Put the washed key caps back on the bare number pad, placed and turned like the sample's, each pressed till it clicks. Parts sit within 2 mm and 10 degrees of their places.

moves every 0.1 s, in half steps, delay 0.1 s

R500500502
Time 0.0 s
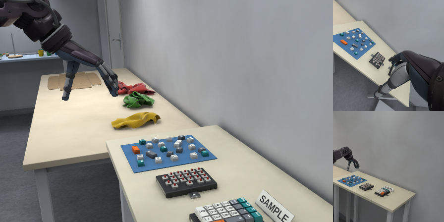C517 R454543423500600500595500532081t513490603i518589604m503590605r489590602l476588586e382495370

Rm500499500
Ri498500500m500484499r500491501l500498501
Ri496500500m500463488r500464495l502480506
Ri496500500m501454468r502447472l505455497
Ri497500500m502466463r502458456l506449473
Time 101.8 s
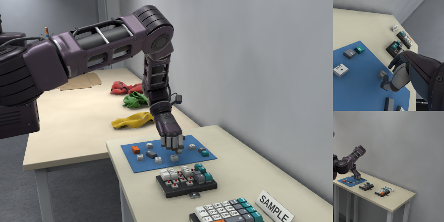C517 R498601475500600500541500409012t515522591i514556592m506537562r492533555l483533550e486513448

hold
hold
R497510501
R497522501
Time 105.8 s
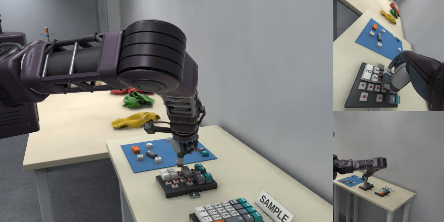C517 R502597445500600499500501600007t515525590i515551591m506538552r491535547l482535543e490517368

R499504484502452501500e494548484
R498504490500466500500e496532489
R498506495
hold
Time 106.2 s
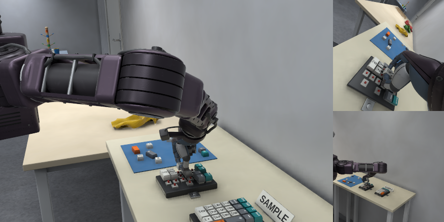C517 R502598442500600500472500596007t515525590i515551591m506538552r491535547l482535543e489526364

R497504501
hold
hold
hold
R497510501500498500500t499505498i501494498r500501500
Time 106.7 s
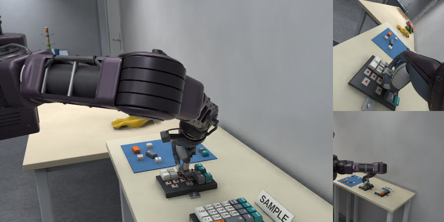C517 R502599442500600500471500596007t515525590i515551591m506538552r491535547l482535543e489527364

R497522501500496500500t499504498i501495498
R497524501i501496498
R497516501t500503499m500500501
Rt500502499m500500502r500500501l500500501
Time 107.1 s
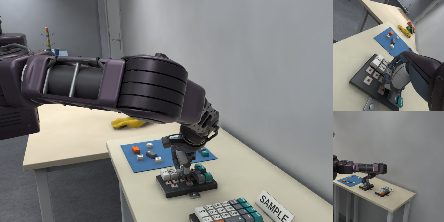C517 R502602442500600500469500595007t514525590i515551592m506538552r491536547l482535543e490529365

Ri500497499m500500501
R499500502t500501500i500499500r500499500
Rt500499500i500501500m500500499r500500499l500500499
Rt500496501i500503500
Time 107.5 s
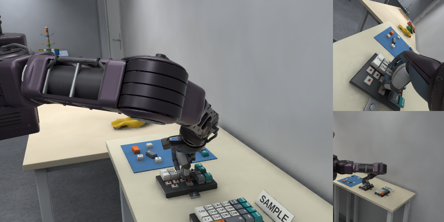C517 R502603442500600500469500595007t514525591i515551592m506538554r491535548l482535544e490529366

Ri500503500m500500499
Rt500497500
R498498499i500502500
R500488496496500498500
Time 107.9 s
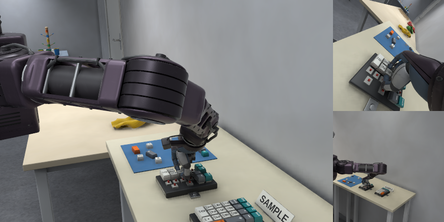C517 R502603442500600500469500595012t514522591i515554592m506538553r491535547l481535543e490529366

R504476491491500496500
R509480482487500496500t500501500i499502500m500499503r500499503l501499503
R512492475488500497500m500500505
R510508480492500498500m500500505r500498504l501498503
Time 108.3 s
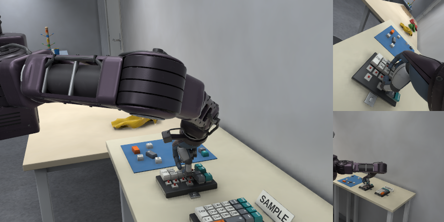C517 R503599439502600494469506595013t514521591i515556592m506537554r492535549l482534544e489527365

R504516491t500501500m500500505r500499505l500499504
R498518499m500499504
R497518501m500499503
R498516499l500500501
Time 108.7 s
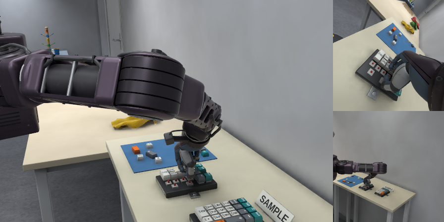C517 R504601437503600492470508595011t514522591i515555589m506537561r492533554l482533549e489527365

Ri499502504
Ri499503505
Ri499504505
Ri499504506
R499508497498500499500i498505506
R499496497502500501500
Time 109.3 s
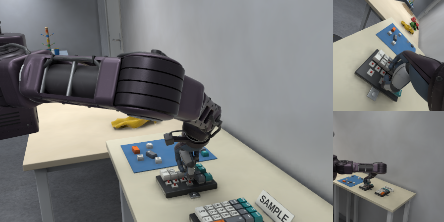C517 R504601438502600493470507595010t514523591i515554590m506536561r492534554l482533549e489528365

R495488506504498502500i498506505
R489484528508498502500i499505504
R477486556508496502500i499504502
R468490580508496502500i500498498r500500501e528492552
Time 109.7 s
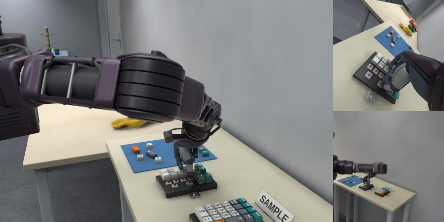C517 R503598440501600497469503595013t514523591i513560596m506536561r492534554l482533549e489528364

R460496596505496503500i501497496m500500501l501500501e537488574
R455498610504496502500i501497497e540486591
R453498619502494501500e540486611
R450500625500494500500e534488621
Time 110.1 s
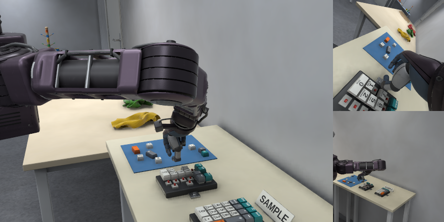C517 R496598459500600500466500594012t514523591i514557592m506536562r492534555l482532550e495525377

R450500625500494500500e524486628
R449502622501494498500
R454504613503494499500
R456504603503494499500
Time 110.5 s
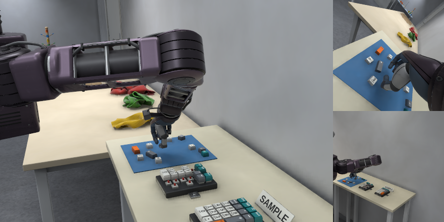C517 R486598483500600499462501592011t514523591i514557592m506536562r492534555l482532550e501523401

R463508584
R472510566e491504569
R480512546500498500500e492504549
R487510527e494504530
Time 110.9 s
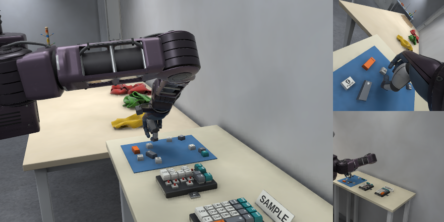C517 R480600498500600500460500592011t514523591i514557592m506536562r492534555l482532550e500524419

R493508514e497510514
R497504505e499508506
R497502501
hold
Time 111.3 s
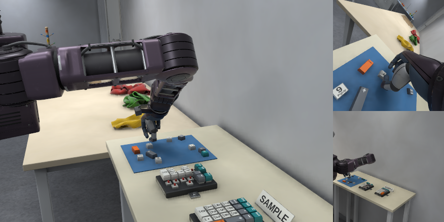C517 R479601501500600500459500591011t514523591i514557592m506536562r492534555l482532550e499526423

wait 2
R497512501
R497524501
R497530501
R500524500
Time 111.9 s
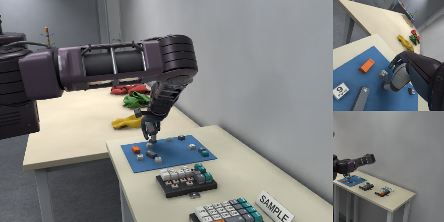C517 R479604501500600500459500591011t514523591i514557592m506536562r492534555l482532550e499527424

R498516499
R497508501t501504500i501494500
hold
Rt500503500i500494500
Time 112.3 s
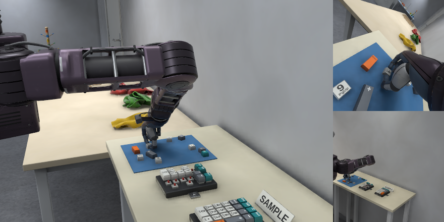C517 R479607501500600500459500591010t514523591i515555592m506536562r492534555l482532550e499530424

R497500501t500498499i500499499
Rt500501499i501497498m500500499r500500499l500500499
Rt500504498i501495497m500500497r500500498l500500498
Rt501506497i501494497r500500497
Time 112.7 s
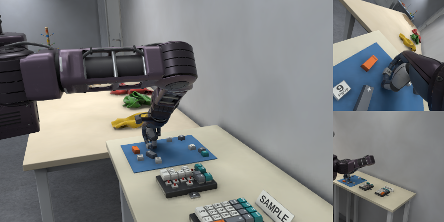C517 R479607501500600500459500591008t514524590i515552592m506536562r492534555l482533550e499530424

R497496501m500500497l501500498
R497490501t501507497i501493497m500500497r500500498l501501498
R497466501t500507498r500500498
R499446497m500500497r500500498l500500498e502460487
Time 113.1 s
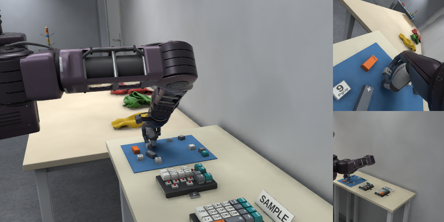C517 R479607501500600500459500591006t515525590i515551591m506536558r492533552l483533547e499530424

R506442478
R514458453500502500500m500500497r500500498l500500498
R527478426500506500500
R535492406500506500500
